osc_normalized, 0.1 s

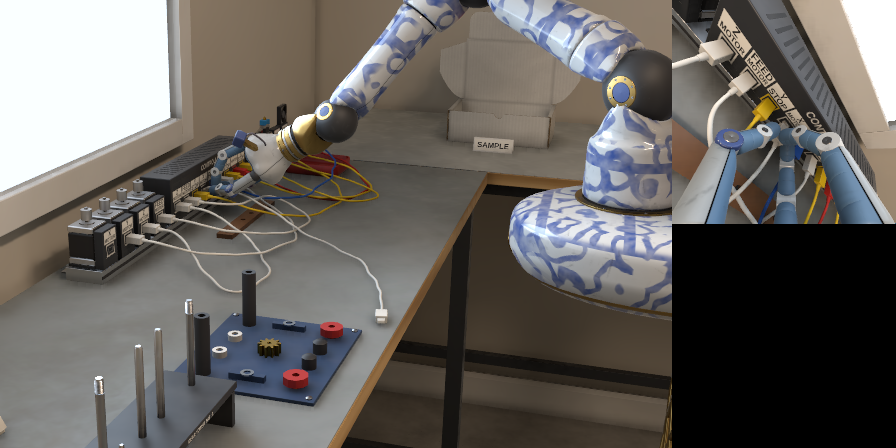R 752 -72 58, 86 -1 -52, 21 -91 36, 4, tips 0 -13 146, 2 1 141, -10 11 146. Base. Camera 111 1491 527, 25 -92 -31, -96 -27 2

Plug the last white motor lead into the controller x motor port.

[-0.003, 0.005, 0.000, 0.023, -0.077, 0.001, 1.00, 0.000, 0.011, -0.008, -0.008, -0.006, -0.007, 0.008, -0.005, -0.007, 0.000, 0.000, 0.000]
